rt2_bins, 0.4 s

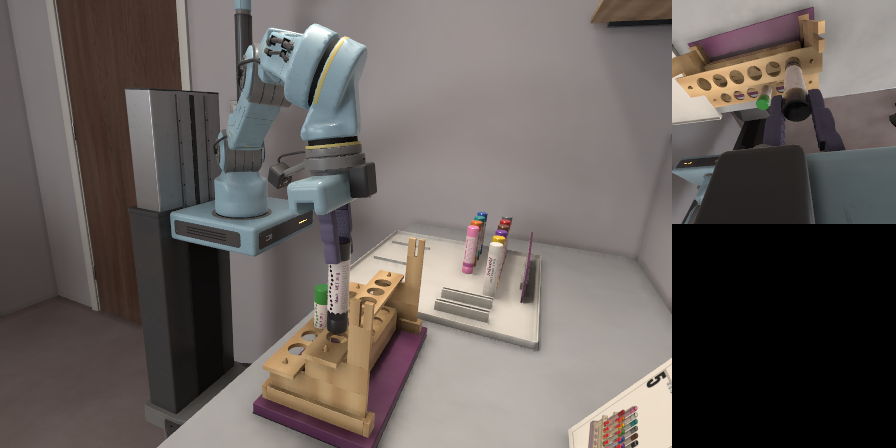R 589 -481 223, 15 0 -99, 1 -100 0, 25. Base. Camera 768 -894 382, -40 87 -28, 90 43 4

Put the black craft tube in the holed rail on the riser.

0 126 131 124 117 119 131 255 128 128 128
